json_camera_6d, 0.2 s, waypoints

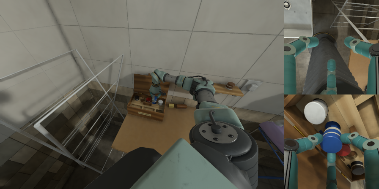R 109 27 835, 3 67 74, -98 16 -11, 36, tips 0 -26 146, 22 13 146, -22 12 146. L -425 167 117, -16 58 80, -29 -80 52, 55, tips 0 35 147, 30 -18 147, -31 -18 147. Base. Head -38 42. Camera 719, 0 -74 -67
{"right": {"position": [0.109, 0.027, 0.835], "rotation": [0.189, 0.724, -0.663, -0.982, 0.157, -0.108], "gripper": 0.036, "thumb": [0.000, -0.026, 0.146], "index": [0.022, 0.013, 0.146], "middle": [-0.022, 0.012, 0.146]}, "left": {"position": [-0.425, 0.167, 0.117], "rotation": [-0.944, 0.146, -0.295, -0.287, -0.803, 0.523], "gripper": 0.055, "thumb": [0.000, 0.035, 0.147], "index": [0.030, -0.018, 0.147], "middle": [-0.031, -0.018, 0.147]}, "base": [0.000, 0.000, 0.000], "head": [-0.662, 0.735]}

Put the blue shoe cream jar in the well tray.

{"right": {"position": [0.109, 0.038, 0.844], "rotation": [0.188, 0.725, -0.662, -0.982, 0.157, -0.108], "gripper": 0.021, "thumb": [0.000, -0.016, 0.142], "index": [0.010, 0.006, 0.140], "middle": [-0.009, 0.004, 0.140]}, "left": {"position": [-0.424, 0.167, 0.118], "rotation": [-0.944, 0.143, -0.298, -0.285, -0.806, 0.519], "gripper": 0.055, "thumb": [0.000, 0.035, 0.147], "index": [0.030, -0.018, 0.147], "middle": [-0.031, -0.018, 0.147]}, "base": [0.000, 0.000, 0.000], "head": [-0.651, 0.732]}
